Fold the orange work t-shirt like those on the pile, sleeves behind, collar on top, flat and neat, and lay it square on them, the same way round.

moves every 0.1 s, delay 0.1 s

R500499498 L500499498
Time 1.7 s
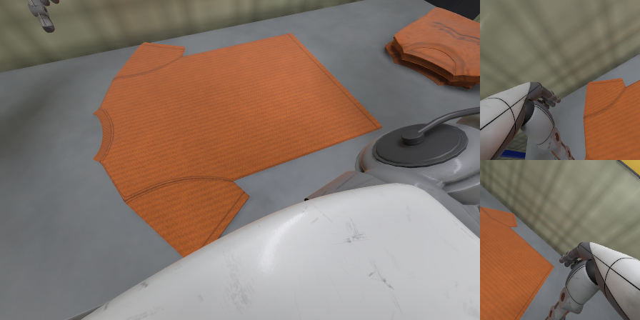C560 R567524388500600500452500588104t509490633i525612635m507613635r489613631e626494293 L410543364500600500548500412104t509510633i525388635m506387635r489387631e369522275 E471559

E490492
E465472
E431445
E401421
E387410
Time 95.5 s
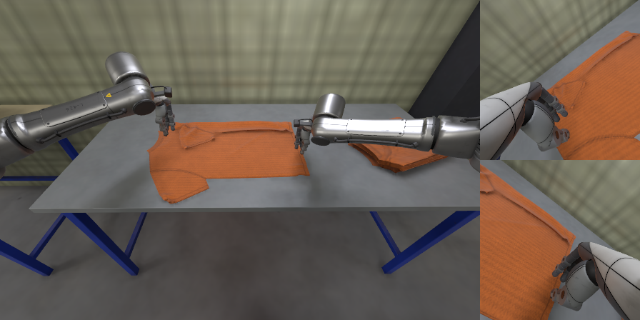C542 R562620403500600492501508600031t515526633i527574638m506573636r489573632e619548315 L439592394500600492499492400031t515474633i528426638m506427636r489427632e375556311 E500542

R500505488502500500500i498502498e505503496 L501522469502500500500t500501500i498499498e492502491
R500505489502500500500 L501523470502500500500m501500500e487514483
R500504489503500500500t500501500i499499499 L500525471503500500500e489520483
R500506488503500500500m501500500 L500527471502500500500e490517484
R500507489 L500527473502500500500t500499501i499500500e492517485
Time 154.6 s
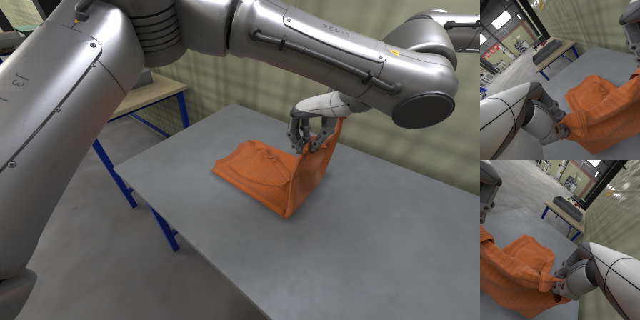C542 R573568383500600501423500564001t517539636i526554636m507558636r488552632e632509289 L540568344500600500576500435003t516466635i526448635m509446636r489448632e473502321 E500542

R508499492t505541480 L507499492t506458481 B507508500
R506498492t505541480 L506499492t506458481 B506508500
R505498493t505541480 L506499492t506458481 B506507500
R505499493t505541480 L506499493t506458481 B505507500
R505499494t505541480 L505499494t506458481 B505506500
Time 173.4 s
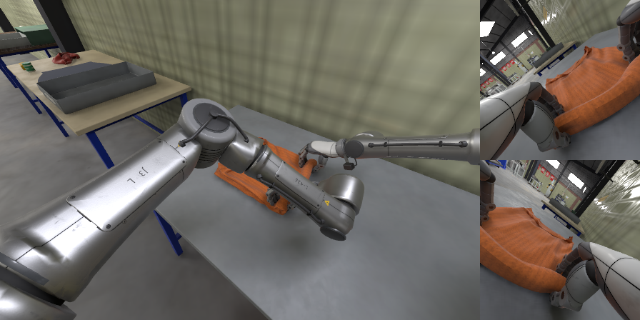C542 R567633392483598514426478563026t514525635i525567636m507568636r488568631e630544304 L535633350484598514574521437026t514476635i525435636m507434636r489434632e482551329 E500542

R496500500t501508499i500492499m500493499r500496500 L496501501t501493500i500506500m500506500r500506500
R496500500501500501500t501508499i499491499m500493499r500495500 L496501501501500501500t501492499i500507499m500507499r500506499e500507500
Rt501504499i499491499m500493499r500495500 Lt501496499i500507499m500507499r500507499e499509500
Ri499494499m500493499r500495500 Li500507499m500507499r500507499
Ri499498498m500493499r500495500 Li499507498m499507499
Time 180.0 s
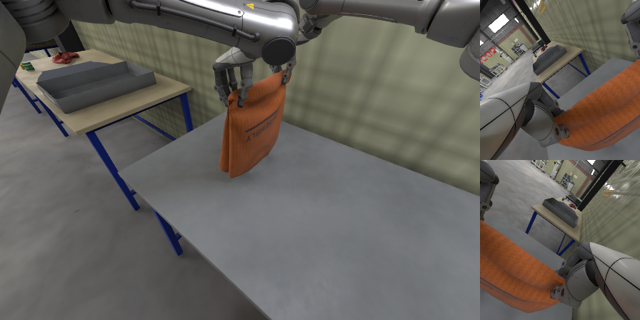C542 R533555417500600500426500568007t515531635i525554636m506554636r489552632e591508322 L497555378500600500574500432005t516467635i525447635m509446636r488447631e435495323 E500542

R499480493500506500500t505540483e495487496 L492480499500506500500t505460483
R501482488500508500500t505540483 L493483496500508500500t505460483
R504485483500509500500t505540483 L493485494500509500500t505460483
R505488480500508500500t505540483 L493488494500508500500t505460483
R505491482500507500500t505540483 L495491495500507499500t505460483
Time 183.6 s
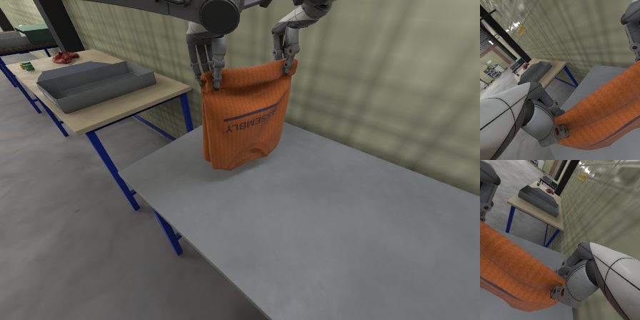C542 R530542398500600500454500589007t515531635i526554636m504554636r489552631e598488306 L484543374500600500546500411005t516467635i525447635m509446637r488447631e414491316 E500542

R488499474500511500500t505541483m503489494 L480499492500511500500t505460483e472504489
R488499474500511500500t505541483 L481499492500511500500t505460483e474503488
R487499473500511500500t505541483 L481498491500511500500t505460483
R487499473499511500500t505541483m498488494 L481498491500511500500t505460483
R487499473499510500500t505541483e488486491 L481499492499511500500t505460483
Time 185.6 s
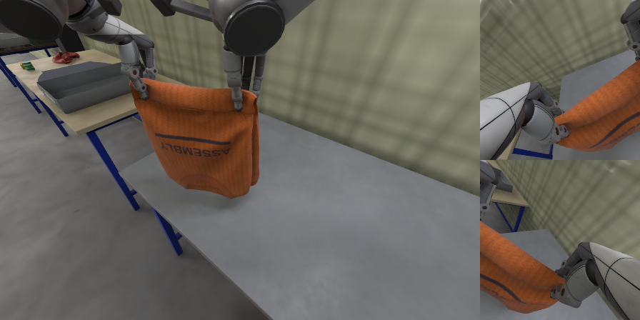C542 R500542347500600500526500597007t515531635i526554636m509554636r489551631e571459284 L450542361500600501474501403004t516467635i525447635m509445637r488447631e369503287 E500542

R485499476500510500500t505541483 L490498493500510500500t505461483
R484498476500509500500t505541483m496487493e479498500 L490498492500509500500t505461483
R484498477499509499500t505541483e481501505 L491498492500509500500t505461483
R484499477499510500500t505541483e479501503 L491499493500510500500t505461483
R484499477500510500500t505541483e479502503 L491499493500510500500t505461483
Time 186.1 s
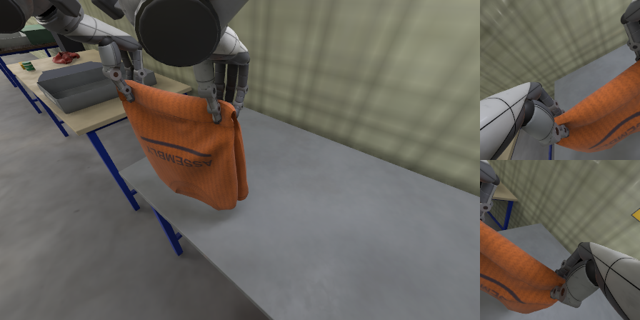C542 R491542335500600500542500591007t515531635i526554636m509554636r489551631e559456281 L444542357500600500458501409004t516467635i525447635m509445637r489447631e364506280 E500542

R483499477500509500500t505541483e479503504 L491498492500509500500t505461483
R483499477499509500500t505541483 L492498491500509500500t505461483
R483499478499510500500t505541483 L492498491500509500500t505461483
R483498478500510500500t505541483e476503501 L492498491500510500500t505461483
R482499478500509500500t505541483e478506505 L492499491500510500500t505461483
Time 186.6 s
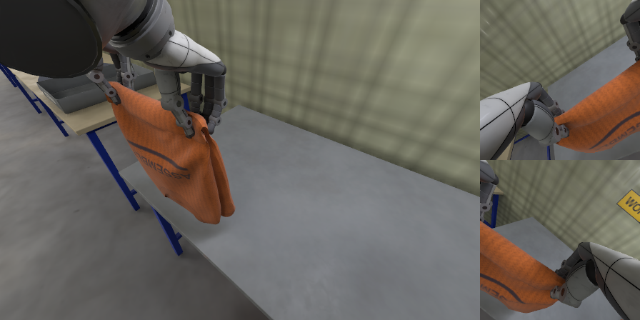C542 R482542324500600500558500582007t515531635i526554636m509554636r489551631e548456280 L439542354501600501443501418004t516466635i525447635m509445637r489447631e360508274 E500542

R483500479499509500500t505541483e476504500 L493499492499509500500t505461483
R483499479499509500500t505541483e474502493 L494498493499509500500t505461483
R484498480500508500500t505541483 L494498492500508500500t505461483
R486499483500507500500t505541483 L495498492500507501500t505461483
R489499487500506500500t505541482 L496498494500506501500t505461483m496514492
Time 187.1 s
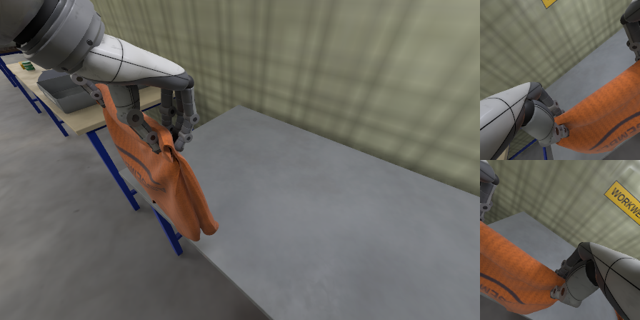C542 R472542313500600500569499572007t515531635i526554636m509555636r489551631e536457278 L434542350501600500431501428004t516466635i525447635m509445637r489447631e358509270 E500542

R494499491500504500500t505541482 L499499496500504500500t505461483
Rt505541483 Lt505461483
R501499498t505541483 Lt505461483
Rt505541483 Lt505461483
Rt505541482 Lt505461483
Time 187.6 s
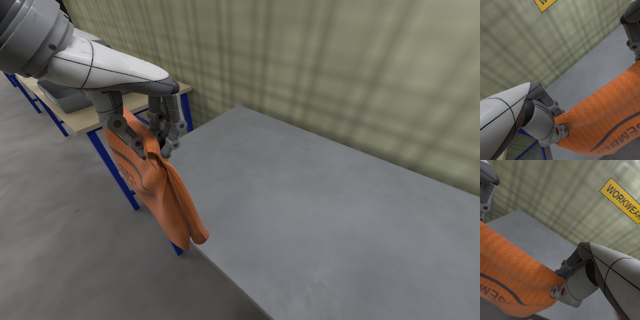C542 R470542311500600500573499569007t515532635i526554636m509555636r489551631e531458275 L434542349501600500427501431004t516466635i525447635m507445637r489448631e358510268 E500542

Rt505541482 Lt505461483
Rt505541482 Lt505461483
R502499499t505541483 L502498499t505461483
R503499500t505541483 Lt505461483
Rt505541483 Lt505461483
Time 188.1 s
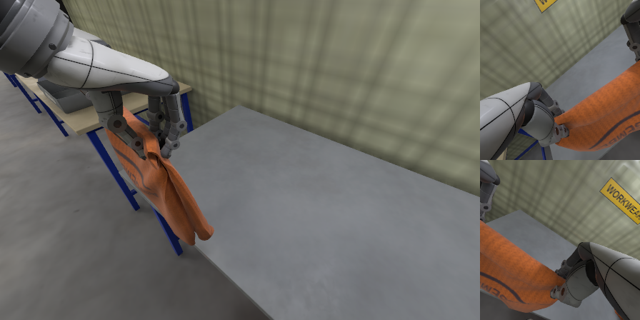C542 R470542311500600500573499569007t515532635i526554636m509555636r489551631e531458275 L434542349501600500427501431004t516466635i525447635m507445637r489448631e358510268 E500542

Rt505541482 L502499498t505461483
Rt505541482 Lt505461483
R501499498t505541482 Lt505461483
Rt505541483 Lt505461483
Rt505541483 Lt505461483
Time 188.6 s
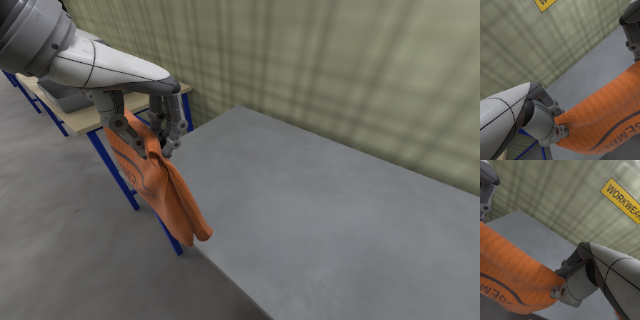C542 R470542311500600500573499569007t515532635i526554636m509555636r489551631e532458276 L434542349501600500427501431004t516466635i525447635m507445637r489448631e358509268 E500542

Rt505541482 Lt505461483
Rt505541482 Lt505461483
Rt505541482 Lt505461483
Rt505541482 Lt505461483
Rt505541482 Lt505461483
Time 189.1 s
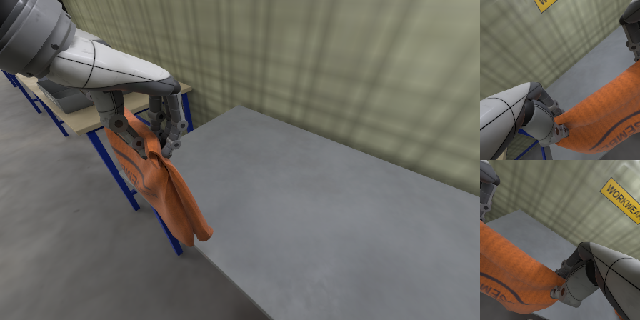C542 R470542311500600500573499569007t515532635i526554636m509555636r489551631e532458275 L434542349501600500427501431004t516466635i525447635m507445637r489448631e358509268 E500542

Rt505541483 Lt505461483
Rt505541483 Lt505461483
Rt505541482 Lt505461483
Rt505541482 Lt505461483
Rt505541482 Lt505461483
Rt505541482 Lt505461483
Rt505541482 Lt505461483
Rt505541482 Lt505461483 B500499498
Rt505541482 Lt505461483 B499496492
Rt505541482 Lt505461483 B498490483
Rt505541483 Lt505461483 B496485474
Rt505541483 Lt505461483 B495480465
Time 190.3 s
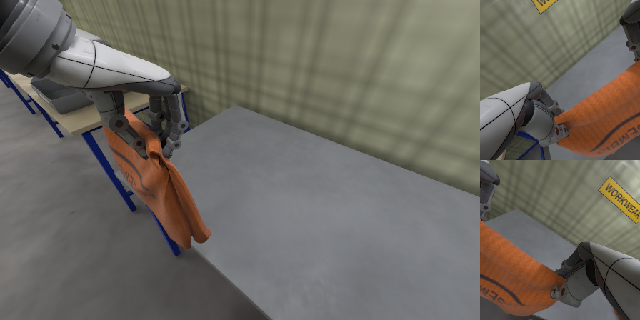C542 R470542311501600500573499569007t515532635i526554636m509555636r489551631e533457275 L434542349501600500427501431004t516466635i525447635m507445637r489448631e359509269 E500542

Rt505541482 Lt505461483 B494476457
Rt505541482 Lt505461483 B493471449
Rt505541482 Lt505461483 B491467442
Rt505541483 Lt505461483 B490464435
Rt505541483 Lt505461483 B489461430
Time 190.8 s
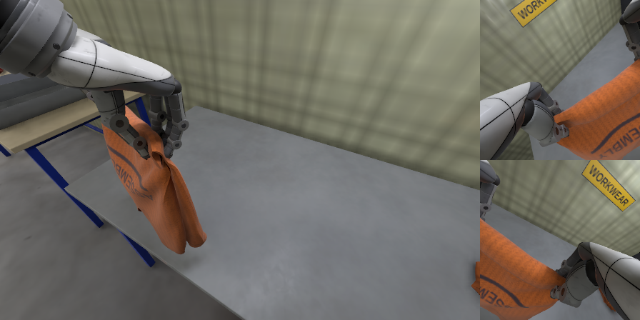C542 R470542311501600500573499569007t515532635i526554636m509555636r489551631e533457275 L434542349501600500427501431004t516466635i525447635m507445637r489448631e358509268 E500542

R502499498t505541482 Lt505461483 B488458425
Rt505541482 Lt505461483 B487456421
Rt505541482 Lt505461483 B486455417
Rt505541483 Lt505461483 B486453415
Rt505541483 Lt505461483 B486453415
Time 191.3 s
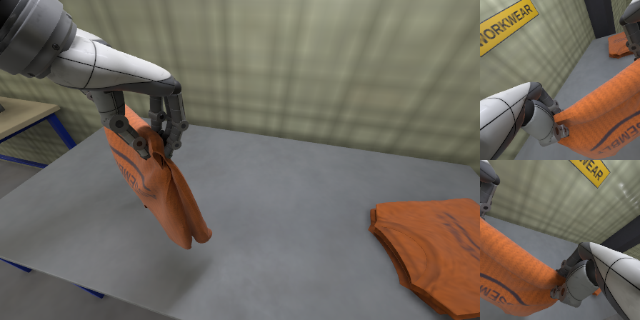C542 R470542311500600500573500569007t515532635i526554636m509555636r489551631e532457275 L434542349501600500427500431004t516466635i525447635m507445637r489448631e358509268 E500542

Rt505541483 Lt505461483 B486453416
Rt505541482m496486493 Lt505461483 B486454417
Rt505541482 Lt505461483 B486455419
Rt505541482 Lt505462483 B487457422
Rt505541482 Lt505462483 B488459426
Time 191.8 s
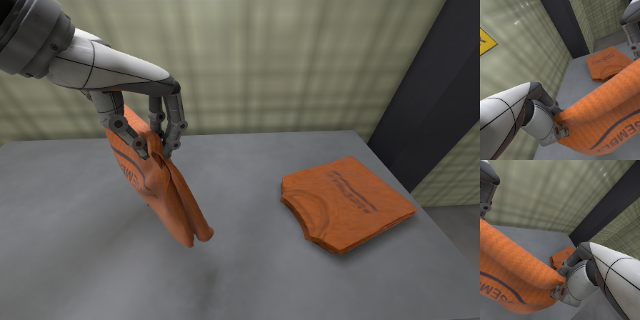C542 R470542311500600500573500569006t515532635i526554636m506554637r489550631e531457275 L434542348500600500427500431004t516466635i525447635m507445637r489448631e357509268 E500542

Rt505541482 Lt505462483 B489462432
Rt505541482 L500499499t505462483 B490465438
Rt505541482 Lt505462483 B492469445
Rt505541482 Lt505462483 B493473451
Rt505541482 Lt505462483 B494478459
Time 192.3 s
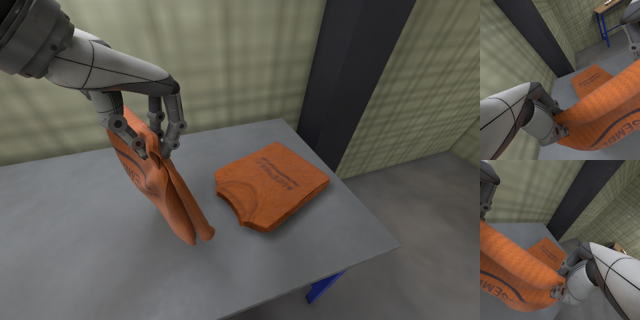C542 R469542311500600500573500569006t515532635i526554636m505554637r489550631e531458275 L433542349500600500427500431004t516466635i525447635m507445637r489448631e357510268 E500542

Rt505541482 Lt505462483 B496482468
Rt505541482 Lt505462483 B497487477
Rt505541482 Lt505462483 B498492487
R500499499500501500500t505541482 Lt505462483
Rt505541482 Lt505462483
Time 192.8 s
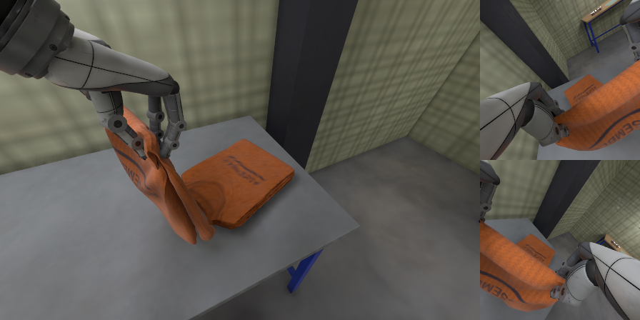C542 R469542311500600500573500569006t515532635i526554636m505554637r489550631e530458275 L433542349500600500427500431004t516466635i525447635m507445637r489448631e357510268 E500542

Rt505541482 Lt505462483
Rt505541482 Lt505462483
Rt505541482 Lt505462483
Rt505541482 Lt505462483
Rt505541482 Lt505462483
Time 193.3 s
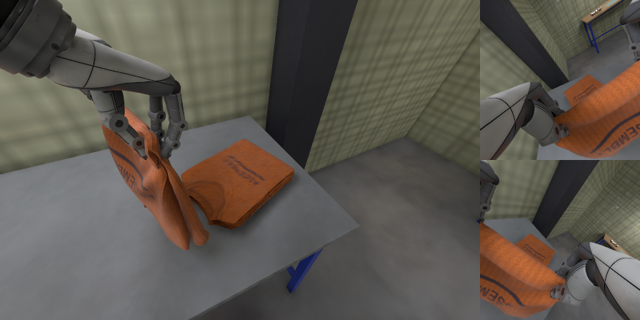C542 R470542311500600500573500568006t515532635i526554636m505554637r489550631e532458276 L434542349501600500427501431004t516466635i525447635m507445637r489448631e358509268 E500542

Rt505541482 Lt505462483
Rt505541482 Lt505462483
Rt505541482 Lt505462483
Rt505541482 Lt505462483
Rt505541482 Lt505462483
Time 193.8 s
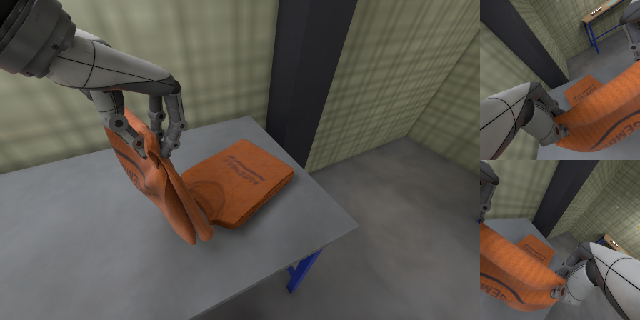C542 R470542311500600500573500568006t515532635i526554636m505554637r489550631e532458276 L434542349501600500427501431004t516466635i525447635m507445637r489448631e358510268 E500542

Rt505541482 Lt505462483
Rt505541482 Lt505462483
Rt505541482 Lt505462483
Rt505541482 Lt505462483
Rt505541482 Lt505462483
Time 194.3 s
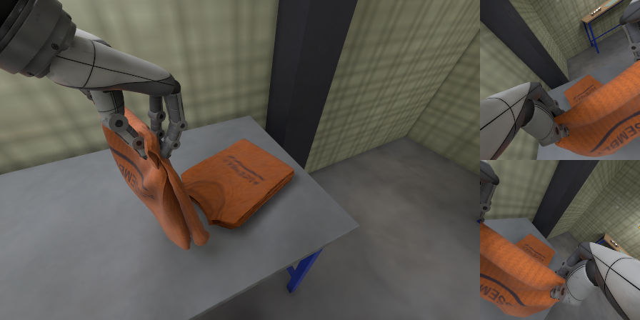C542 R470542311500600500573500568006t515532635i526554636m505554637r489550631e532458276 L434542349501600500427501431004t516466635i525447635m507445637r489448631e358509268 E500542

Rt505541482 Lt505462483
Rt505541482 Lt505462483
Rt505541482 Lt505462483
Rt505541482 Lt505462483
Rt505541482 Lt505462483
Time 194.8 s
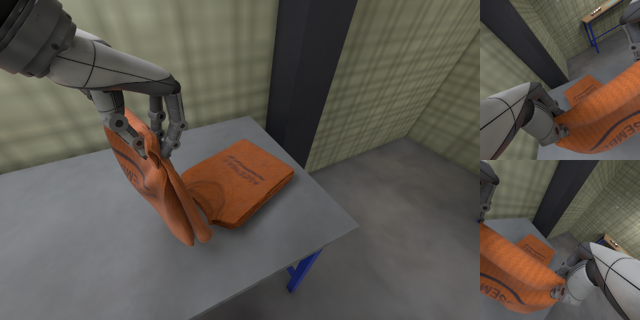C542 R470542311500600500573500568006t515532635i526554636m505554637r489550631e532458276 L434542349501600500427501431004t516466635i525447635m507445637r489448631e358509268 E500542

Rt505541482 Lt505462483
Rt505541482 Lt505462483
Rt505541482 Lt505462483
Rt505541482 Lt505462483
Rt505541482 Lt505462483
Rt505541482 Lt505462483
Rt505541482 Lt505462483
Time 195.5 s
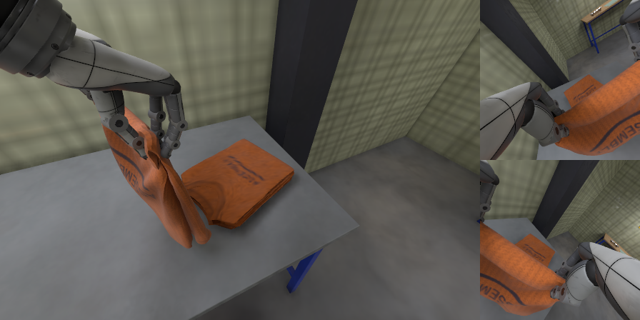C542 R470542311500600500573500568006t515532635i526554636m505554637r489550631e532458276 L434542349501600500427501431004t516466635i525447635m507445637r489448631e358509268 E500542

Rt505541482 Lt505462483
Rt505541482 Lt505462483
Rt505541482 Lt505462483
R502502499t505541482 L502502499t505462483
R502507500t505541482 L502507500t505462483
R503514501t505541482 L503513501t505462483
R504518502t505541482 L504518502t505462483
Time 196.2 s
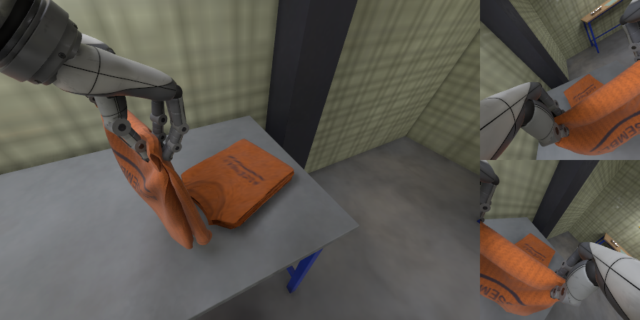C542 R470544311500600500573500568006t515532635i526554636m505554637r489550631e531458276 L434544349500600500427500431004t516466635i525447635m507445637r489448631e358510269 E500542

R506520504t505541482 L506520504t505462483
R508519506t505541482 L508519506t505462483
R511516508500500501500t505541482 L511516508500500501500t505462483
R514512510499500501500t505541482 L514512511t505462483
R516508513499500501500t505541482 L517508513499500501500t505462483
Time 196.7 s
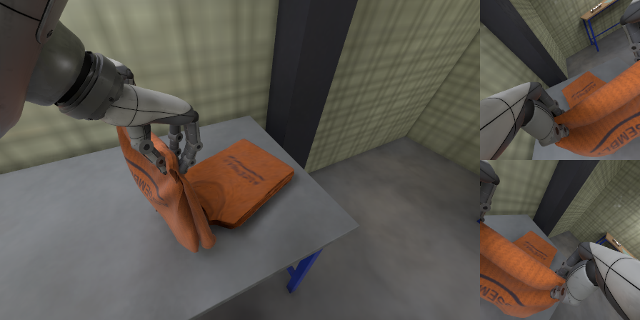C542 R474554315500600500573500569006t515532635i526554636m505554637r489550631e531460280 L438554353500600500427500431004t516466635i525447635m507445637r489449631e358512273 E500542

R518505514499500501500t505541482 L517505514t505462483
R518504514t505541482 L517503514500500501500t505462483
R517503514500500501500t505541482 L517502514500500501500t505462483
R517503514499500501500t505541482 L517503514500501501500t505462483
R517505514499501502500t505541482 L517505514499501501500t505462483e514498523
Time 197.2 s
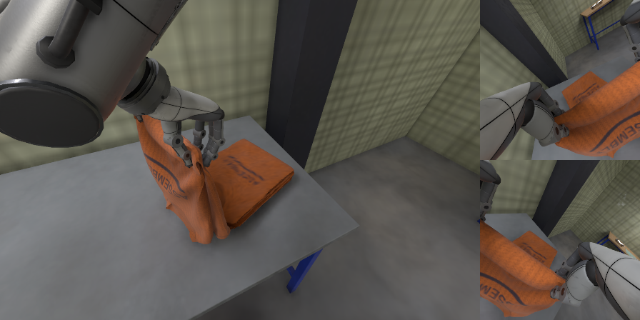C542 R482557323498600498572503569006t515532635i526554636m505554637r489550631e538461286 L446557361498600498427497431004t516466635i525447635m507445637r489449630e363512284 E500542

R517507514499501502500t505541482 L517507514499500502500t505462483
R517509513499500502500t505541482 L517508513499500502500t505462483
R516510513499500502500t505541482 L516510512499500502500t505462483
R515511512499500502500t505541482e510506511 L515511512499500502500t505462483
R515512512498500501500t505541482e509506511 L514512512499500502500t505462483
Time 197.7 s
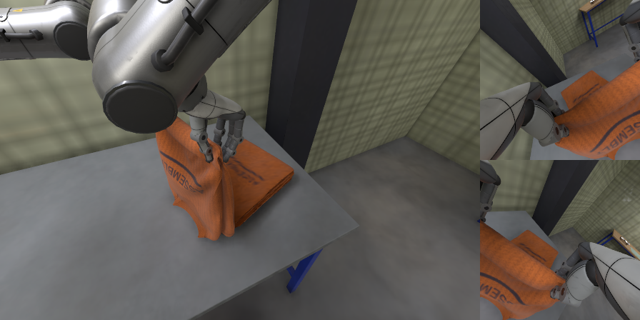C542 R490562330495600495572507569006t515532635i526554636m505554637r489550630e546463292 L454562368495600495427493432004t516466635i525447635m507445637r489449630e370512295 E500542

R514513511498500502500t505541482 L514513511499500501500t505462483
R514514511499501502500t505541482 L514514511499500501500t505462483
R514514511499501502500t505541482 L514514511499500502500t505462483
R514514511499501502500t505541482 L513514511499500502500t505462483
R513514511499500502500t505541482 L514514511499500502500t505462483
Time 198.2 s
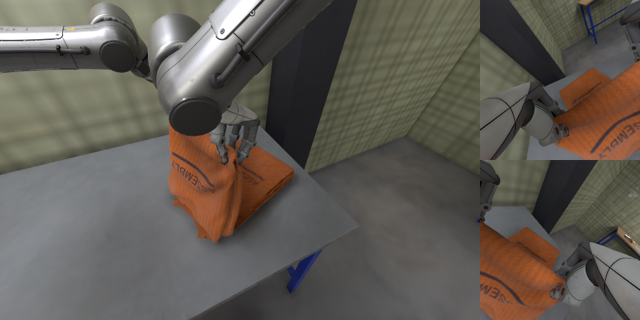C542 R497570337492599492572511568006t515532635i526554636m505554637r489550630e552467297 L461570375492599492428489432004t516466635i525447635m507445637r489449630e377514305 E500542

R514515511499500502500t505541482 L514514510499500502500t505462483
R514514511498500502500t505541482 L514514511499500502500t505462483
R512511508t505541482 L511511508499500501500t505462483
Rt505541482 L506505503t505462483
Rt505541482 Lt505462483
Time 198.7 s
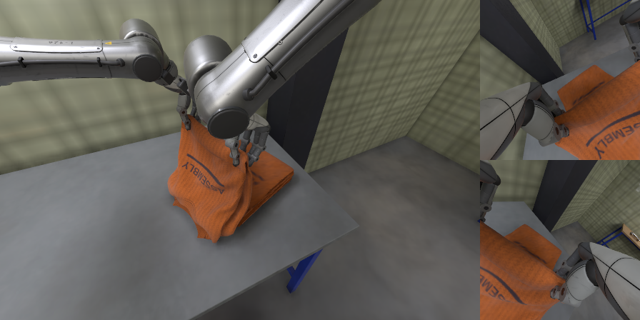C542 R502577342489599489572515568006t515532635i526554636m505554637r489550630e557471303 L466577380489599489428485432004t516466635i525447635m507445637r489449630e384518313 E500542

Rt505541482 Lt505462483
Rt505541482 Lt505462483
Rt505541482 Lt505462483
Rt505541482 Lt505462483
Rt505541482 Lt505462483
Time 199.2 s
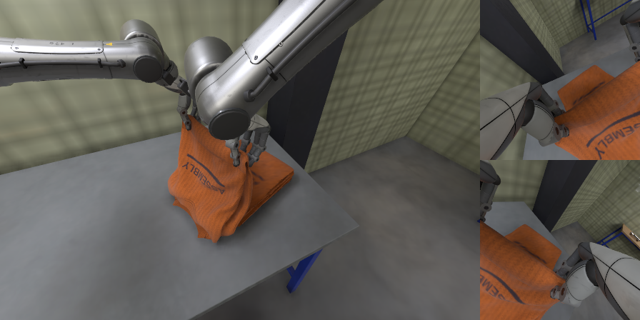C542 R502577342490599490572515568006t515532635i526554636m505554637r489550630e558472303 L467577380489599490428485432004t516466635i525447635m507445637r489449630e384518313 E500542

Rt505541482 Lt505462483
Rt505541482 Lt505462483
Rt505541482 Lt505462483
R502500500500500501500t505541482 L502500500t505462483
R506503503499500501500t505541482 L505502503499501501500t505462483
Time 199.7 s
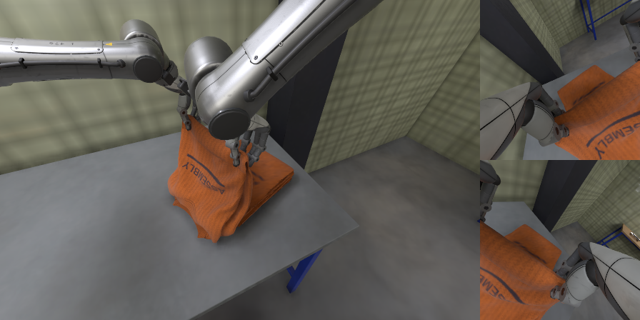C542 R502577342489599490572515568006t515532635i526554636m505554637r489550630e558472303 L467577380489599490428485432004t516466635i525447635m507445637r489449630e384518313 E500542

R509505507499500501500t505541482 L509504507t505462483
R512507510499501502500t505541482 L513507510498500502500t505462483e517501513
R514508511498501502500t505541482 L514509511t505462483
R515509511498500502500t505541482 L515509511499500502500t505461483
R514510511499500502500t505541482 L514510511499500502500t505461483
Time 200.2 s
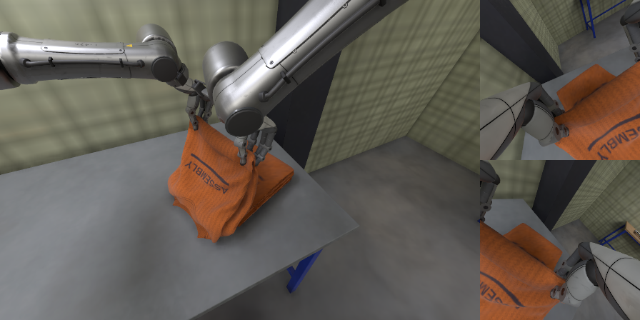C542 R507580347487598487572518567006t515532635i526554636m505554637r489550630e562474306 L471580385487598487429482432004t516466635i525447635m507445637r489449630e390518318 E500542

R513510511499500502500t505541482 L513510510498500502500t505461483
R513510511498500502500t505541482 L513510510t505461483
R514511511498500502500t505541482 L513510511499500502500t505461483
R513511511499501502500t505541482 L513510511499500502500t505461483
R513512510499501502500t505541482e509510507 L513511510499501502500t505461483
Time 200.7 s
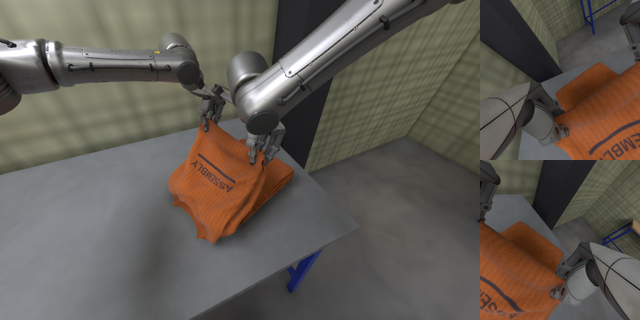C542 R514586353484597484571523567006t515531635i526554636m505554637r489549630e570479310 L478586391484597484430477433004t516466635i525447635m507445637r489449630e400522324 E500542

R513511510499500502500t505541482e509510507 L513511510499501502500t505461483
R512511509498500502500t505541482e510512508 L512511510499500502500t505461483
R512512510498500502500t505541482e510513509 L512512510499500502500t505461483
R512513510499500502500t505541482 L512513509498500502500t505461483
R512513509499500502500t505541482 L511513509498500502500t505461483
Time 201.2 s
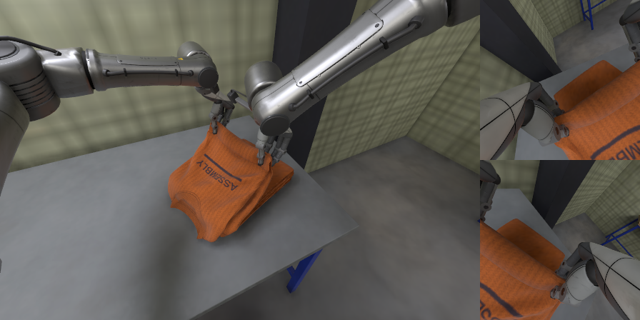C542 R520593359480596481570527566006t515531635i526554636m505554637r489549630e575485313 L484593397480596481430473434004t516466635i525447635m507445637r489449630e410526330 E500542

R512513509498501502500t505541482 L511514509499500502500t505461483
R511514509498501502500t505541482 L511514509499500502500t505461483
R510514509499500502500t505541482 L511513509t505461483
R510514509499500502500t505541482 L510513508499500501500t505461483
R510514508499500502500t505541482 L510514507499500502500t505461483
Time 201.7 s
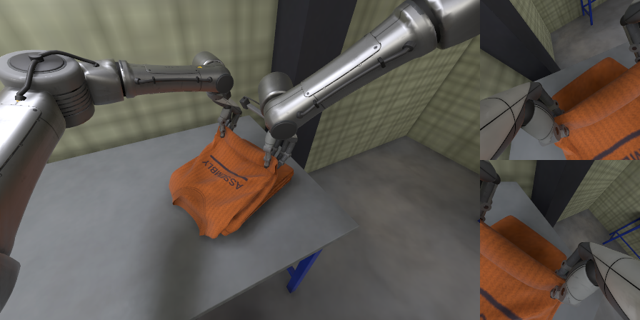C542 R525601364477595478569532565006t515531635i526554636m505554637r489549630e580491316 L490601402477595478431468435004t516466635i525447635m507445637r489449630e420531334 E500542

R510514508499500502500t505541482 L510515507499500502500t505461483
R509514507499500502500t505541482 L509513507499500502500t505461483
R507511506499501501500t505541482 L507511506t505461483
R505508504499501501500t505541482 L505508504500501501500t505461483
R503505502t505541482 L503505502t505461483e514504502
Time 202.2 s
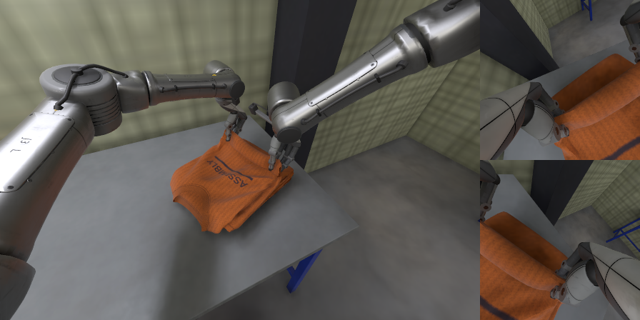C542 R530608368474594476568535564006t515531635i526554636m505554637r489549630e583497319 L494608406474594476432465436004t516466635i525447635m507445637r489449630e430537336 E500542

Rt505541482 L501501500500500500500t505461483e509502501
Rt505541482 Lt505461483
Rt505541482 Lt505461483
Rt505541482 Lt505461483
Rt505541482 Lt505461483
Rt505541482 Lt505461483
R499499499t505541482 Lt505461483
Rt505541482 Lt505461483
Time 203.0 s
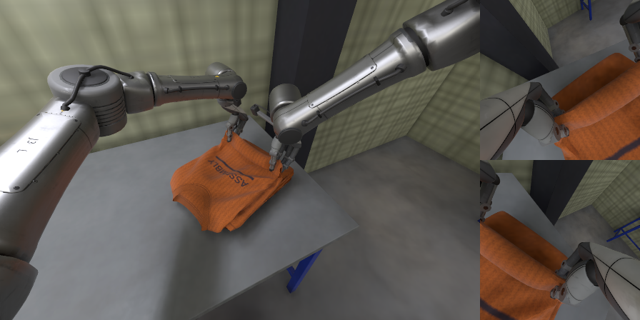C542 R530609368474593476568536564006t515531635i526554636m505554637r489549630e584499320 L495609406474593476432464436004t516466635i525447635m507445637r489449630e433538337 E500542

Rt505541482 Lt505461483
Rt505541482 Lt505461483
Rt505541482 Lt505461483
Rt505541482 Lt505461483
Rt505541482 Lt505461483e503512502
Rt505541482 Lt505461483e500525502
Rt505541482 Lt505461483e501534501
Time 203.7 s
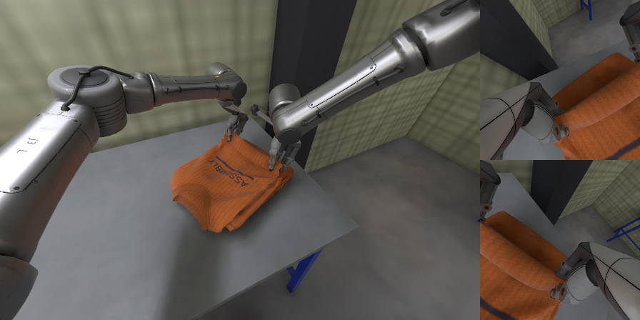C542 R530609368474593476568536564006t515531635i526554636m505554637r489549630e584499320 L495609406474594476432465436004t516466635i525447635m507445637r489449630e433539337 E500542

Rt505541482 Lt505461483e503537500
Rt505541482 Lt505461483e505544500
Rt505541482 Lt505461483e508541499
Rt505541482e496501501 Lt505461483e513533498
R500500499t505541482 L500501499t505461483e516530498
